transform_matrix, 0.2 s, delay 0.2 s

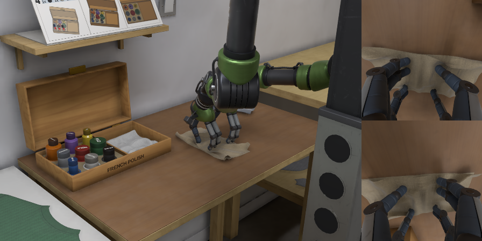R 454 -116 843, -5 12 -99, -100 -2 5, 60, tips 0 -40 145, 12 37 146, -12 38 147. L 452 -33 842, -5 -12 -99, 100 2 -5, 49, tips 0 36 145, 12 -31 146, -12 -30 145. Base. Camera -586 964 1527, 70 -60 -39, -64 -76 1
right matrix: 0.017 -0.999 -0.051 0.454 -0.992 -0.023 0.124 -0.116 -0.125 0.049 -0.991 0.843; gripper: 0.060; thumb: 0.000 -0.040 0.145; index: 0.012 0.037 0.146; middle: -0.012 0.038 0.147
left matrix: -0.022 0.999 -0.049 0.452 0.993 0.016 -0.117 -0.033 -0.116 -0.051 -0.992 0.842; gripper: 0.049; thumb: 0.000 0.036 0.145; index: 0.012 -0.031 0.146; middle: -0.012 -0.030 0.145
base: 0.000 0.000 0.000

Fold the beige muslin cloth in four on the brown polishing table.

right matrix: 0.017 -0.999 -0.051 0.456 -0.992 -0.023 0.123 -0.115 -0.124 0.048 -0.991 0.843; thumb: 0.000 -0.039 0.145; index: 0.012 0.038 0.146
left matrix: -0.017 0.999 -0.046 0.454 0.993 0.011 -0.120 -0.032 -0.120 -0.047 -0.992 0.842; gripper: 0.060; thumb: 0.000 0.040 0.146; index: 0.012 -0.038 0.147; middle: -0.012 -0.038 0.147
